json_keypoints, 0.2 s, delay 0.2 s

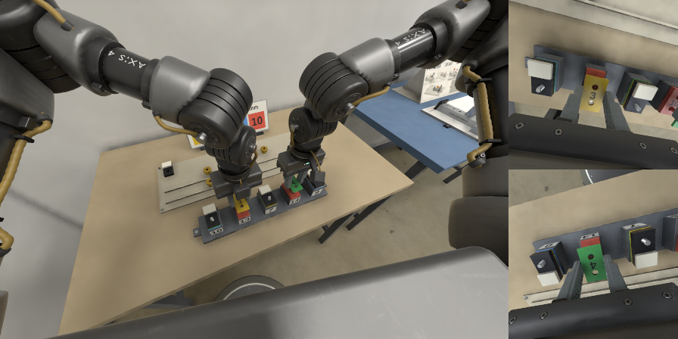R 396 -180 950, 0 0 -100, -22 98 0, 33. L 362 -14 951, 0 0 -100, 21 -98 0, 33. Base. Head -10 50. Camera 126 -13 1364, 63 -11 -77, -17 -99 0
{"right": {"points": [395.7, -180.4, 1069.7, 401.3, -206.1, 949.7, 389.9, -154.4, 949.8]}, "left": {"points": [362.2, -13.3, 1071.1, 367.7, -39.8, 951.3, 356.5, 12.0, 951.0]}, "base": [0.0, 0.0, 0.000], "head": [-0.173, 0.881]}

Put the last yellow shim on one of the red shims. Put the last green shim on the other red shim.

{"right": {"points": [396.0, -180.6, 1060.0, 398.2, -190.2, 940.0, 393.9, -170.7, 940.0]}, "left": {"points": [362.0, -13.2, 1061.2, 364.2, -24.4, 941.2, 359.7, -3.2, 941.1]}, "base": [0.0, 0.0, 0.001], "head": [-0.175, 0.881]}
